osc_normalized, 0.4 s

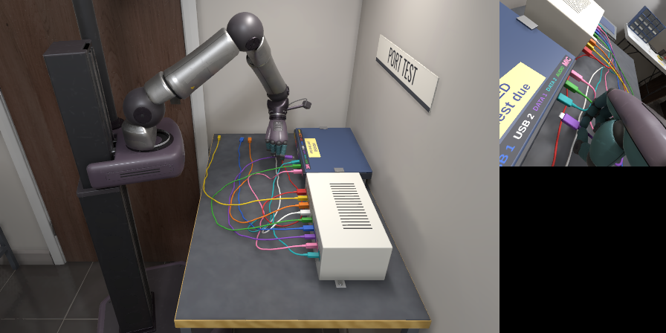R 495 40 52, 1 -2 -100, -33 -94 2, 0, tips 18 39 107, 19 52 108, 7 44 63, -10 43 56, -22 41 51. Base. Camera 104 -1018 710, 21 82 -52, 97 -26 -1

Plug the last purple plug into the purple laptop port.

[0.048, -0.005, -0.006, 0.035, -0.030, 0.109, 1.00, 0.000, 0.000, 0.000, 0.000, 0.000, 0.000, 0.000, 0.000, 0.000, 0.000, 0.000, 0.000, 0.000, 0.000, 0.000, 0.000, 0.000, 0.000]
